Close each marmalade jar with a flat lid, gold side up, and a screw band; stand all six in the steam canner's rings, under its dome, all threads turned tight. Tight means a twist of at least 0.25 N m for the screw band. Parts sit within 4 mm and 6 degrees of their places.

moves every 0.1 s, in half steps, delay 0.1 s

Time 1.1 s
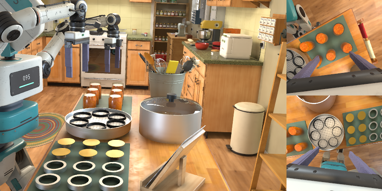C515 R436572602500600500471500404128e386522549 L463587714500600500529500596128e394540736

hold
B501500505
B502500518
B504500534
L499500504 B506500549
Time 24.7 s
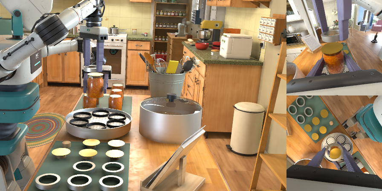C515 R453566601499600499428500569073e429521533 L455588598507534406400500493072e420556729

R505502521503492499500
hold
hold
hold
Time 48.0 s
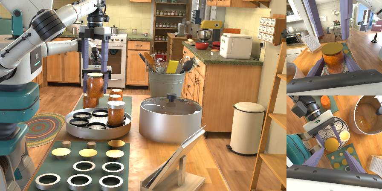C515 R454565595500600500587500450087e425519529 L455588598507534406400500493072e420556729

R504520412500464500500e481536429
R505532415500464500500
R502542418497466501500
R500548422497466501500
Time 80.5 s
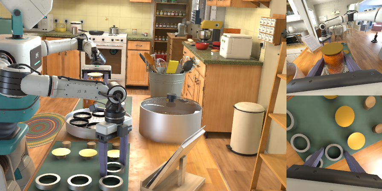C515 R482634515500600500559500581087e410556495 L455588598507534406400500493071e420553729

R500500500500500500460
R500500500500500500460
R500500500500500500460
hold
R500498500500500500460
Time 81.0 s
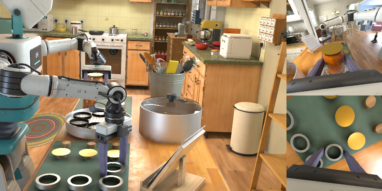C515 R482634515500600500559500581073e411556495 L455588598507535406400500493071e420553729

R499498502500500500490
R499496502500500500490
R500484500500494500490
R499466502500488500500
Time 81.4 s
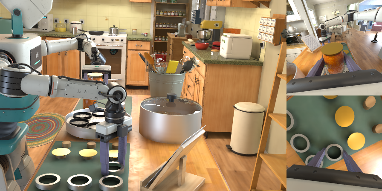C515 R482634515500600500559500581073e410556495 L455588598507535406400500493071e420553729

R496442511500480500500
R491422524500470500500
R485420548500466500500
R478426567499464502500
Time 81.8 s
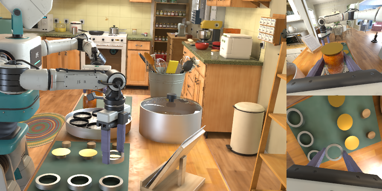C515 R482622518501600500546499589073e409553495 L455588598507535406400500493071e420554729

R477430577499464502500e509472512
R476432580500464500500e512470515
R474434580499464502500e517470519
R474434580501464503500e520468522
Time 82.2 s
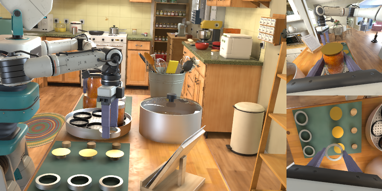C515 R477606534501600500520500598073e411548497 L455588598507535406400500493071e420554729

R475434582502464501500
R475434582502464501500
R475434582501464503500
R475434582499464502500
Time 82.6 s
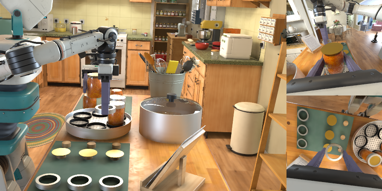C515 R470589554500600500488500599073e418539505 L455588598507535406400500493071e420554729

R475434582500464500500e524458545
R475434582502466501500e521456548
R475438582502464501500e524460551
R474446586500464500500e525464556
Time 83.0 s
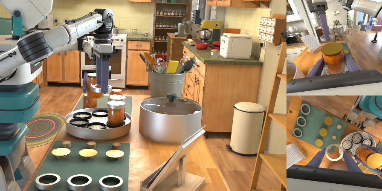C515 R464575572500600500461500592073e423529516 L455588598507535406400500493071e420554729

R472458592500464500500e523468559
R471470594502464501500e524474564
R471484594502464501500e524482564
R473496588502468501500e523486561
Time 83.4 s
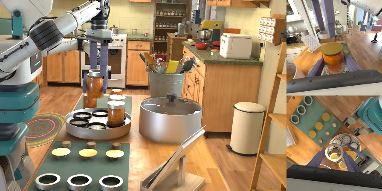C515 R458566593500600500437500578073e429523530 L455588598507535406400500493071e420554729

R480502567500476500500
R487504542500486500500
R493502519502494501500
R498500506
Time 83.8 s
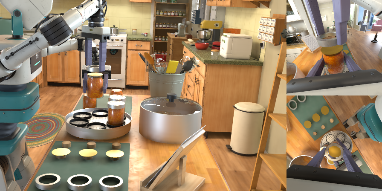C515 R454567605500600499425501567073e431522538 L455588598507534406400500493071e420554729

hold
hold
R500504500500496500500
R500508500500492500500
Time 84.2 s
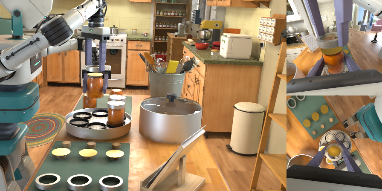C515 R454566606500600500425500567073e431522538 L455588598507535406400500493071e420554729

R500514500501486498500
R500520500501480498500
R500520500500480500500
R500518500499484502500
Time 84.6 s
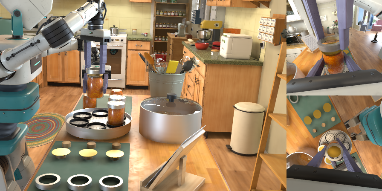C515 R454570606500600500418500557073e433525537 L455588598507535406400500493071e420554729

R499516502500490500500
R500514500500500500500
R500508500500526500500e494492498
R500504500500556500500e490484499
